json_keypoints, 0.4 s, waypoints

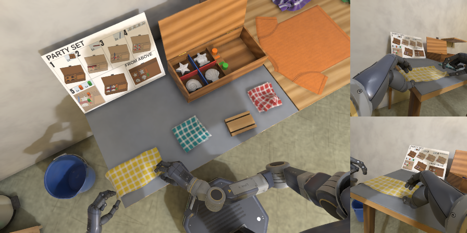R 392 207 32, 42 56 -71, 84 5 54, 26, tips 14 26 124, 23 67 125, 6 68 125, -10 40 66, -21 39 60. L 392 410 31, 32 -82 -48, -83 0 -55, 29, tips 15 -25 124, 23 -69 125, 7 -69 125, -10 -40 66, -22 -39 59. Base. Camera 303 173 946, 29 -14 -95, -47 -88 -1
{"right": {"points": [341.4, 139.2, 117.2, 372.9, 205.8, 19.8, 411.8, 208.0, 44.8], "thumb": [14.5, 26.1, 124.0], "index": [23.3, 67.1, 125.2], "middle": [6.1, 67.6, 125.1], "ring": [-9.9, 40.0, 66.0], "little": [-21.2, 38.9, 59.6]}, "left": {"points": [353.4, 508.4, 88.4, 371.4, 410.3, 17.3, 411.8, 410.3, 44.2], "thumb": [14.7, -25.4, 124.2], "index": [23.5, -68.9, 125.0], "middle": [6.6, -68.9, 125.5], "ring": [-9.6, -40.0, 66.2], "little": [-21.7, -39.3, 59.3]}, "base": [0.0, 0.0, 0.000]}

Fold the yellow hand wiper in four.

{"right": {"points": [336.5, 130.4, 144.2, 359.1, 196.5, 43.6, 401.6, 201.0, 68.2], "thumb": [14.6, 25.2, 124.0], "index": [23.3, 68.8, 125.2], "middle": [6.1, 68.6, 125.1], "ring": [-10.0, 40.1, 66.3], "little": [-21.0, 39.4, 59.5]}, "left": {"points": [345.6, 523.9, 101.7, 352.2, 430.7, 21.5, 398.4, 424.3, 52.2], "thumb": [14.6, -21.0, 124.2], "index": [23.5, -71.3, 125.0], "middle": [6.6, -71.4, 125.5], "ring": [-9.6, -40.0, 66.3], "little": [-21.3, -39.3, 58.8]}, "base": [0.0, 0.1, 0.000]}
